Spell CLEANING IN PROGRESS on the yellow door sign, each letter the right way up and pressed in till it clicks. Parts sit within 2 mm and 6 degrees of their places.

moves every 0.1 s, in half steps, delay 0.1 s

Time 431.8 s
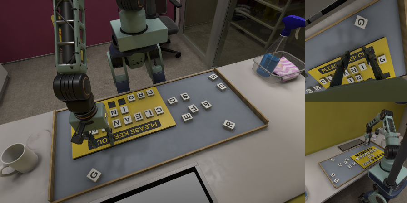C548 R450641325500600502400500491049e449521399

R473508408497566501500
R477512422497558501500
R484524443497542501500
R489534464497526501500
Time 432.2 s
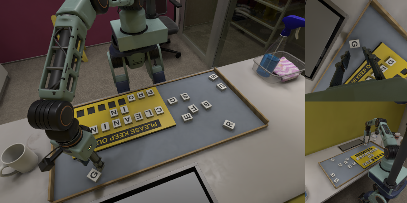C548 R445644306500600502407500538049e453541388

R493528483
R496518492497502501500
R499508497
hold
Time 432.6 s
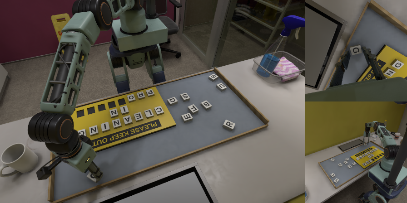C548 R444649303500600501410499544049e454552385

hold
hold
hold
R500514500
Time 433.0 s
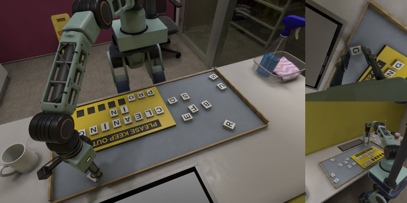C548 R444649303500600501410499544049e454552386

R500524500500502500500
R500524500
R500512500
R500506500
